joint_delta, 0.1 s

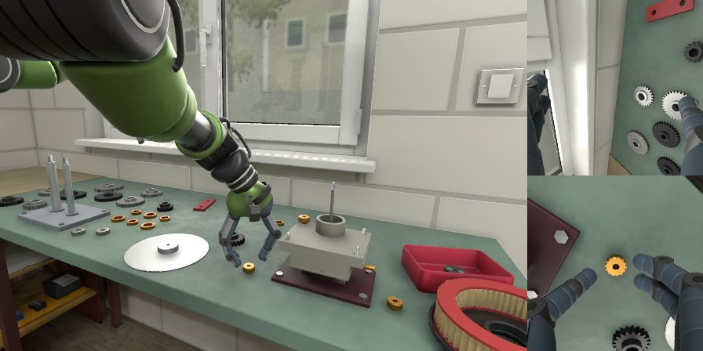R joints -20 -18 92 -42 -64 -94, 348 -196 39, 0 0 -100, -63 77 0, 37, tips 0 -28 145, 12 26 147, -12 26 147. L joints 5 2 112 -1 -111 -6, 563 261 288, 69 1 -72, -72 1 -69, 126, tips 0 75 145, 12 -74 147, -12 -74 147. Torso joints 823. Base. Camera -121 -441 315, 89 41 -21, 42 -91 2

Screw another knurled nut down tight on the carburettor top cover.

R501507477495512511492t500504500i500495500m500495500 L500500500500500500500 B500500500
